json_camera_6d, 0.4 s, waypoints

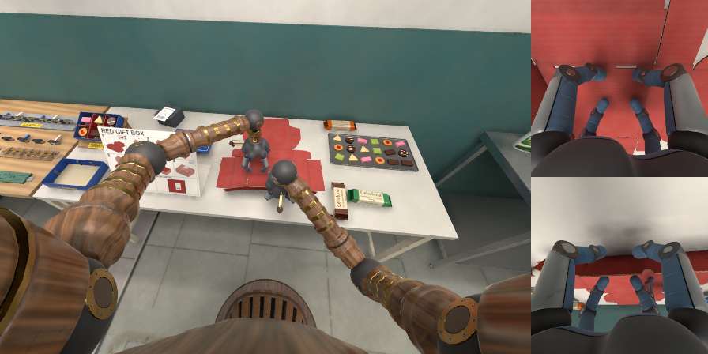R 71 53 913, 4 24 97, -62 -75 21, 70, tips 0 -45 179, 45 0 179, 0 45 179, -44 0 179. L -47 -67 1037, 0 58 82, -68 -60 42, 69, tips 0 45 179, 45 0 179, 0 -44 179, -44 0 179. Base. Head 5 55. Camera 1683, 0 -57 -82
{"right": {"position": [0.071, 0.053, 0.913], "rotation": [-0.781, 0.613, -0.120, -0.624, -0.752, 0.213], "gripper": 0.070, "thumb": [0.000, -0.045, 0.179], "index": [0.045, 0.000, 0.179], "middle": [0.000, 0.045, 0.179], "ring": [-0.044, 0.000, 0.179]}, "left": {"position": [-0.047, -0.067, 1.037], "rotation": [-0.735, 0.555, -0.390, -0.678, -0.601, 0.422], "gripper": 0.069, "thumb": [0.000, 0.045, 0.179], "index": [0.045, 0.000, 0.179], "middle": [0.000, -0.044, 0.179], "ring": [-0.044, 0.000, 0.179]}, "base": [0.000, 0.000, 0.000], "head": [0.086, 0.961]}

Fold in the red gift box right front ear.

{"right": {"position": [0.071, 0.050, 0.905], "rotation": [-0.777, 0.618, -0.122, -0.629, -0.749, 0.210], "gripper": 0.070, "thumb": [0.000, -0.045, 0.179], "index": [0.045, 0.000, 0.179], "middle": [0.000, 0.045, 0.179], "ring": [-0.045, 0.001, 0.179]}, "left": {"position": [-0.047, -0.057, 1.050], "rotation": [-0.726, 0.563, -0.395, -0.687, -0.595, 0.417], "gripper": 0.071, "thumb": [0.000, 0.045, 0.180], "index": [0.045, 0.000, 0.180], "middle": [-0.002, -0.045, 0.180], "ring": [-0.047, 0.001, 0.181]}, "base": [0.000, -0.001, 0.000], "head": [0.085, 0.961]}
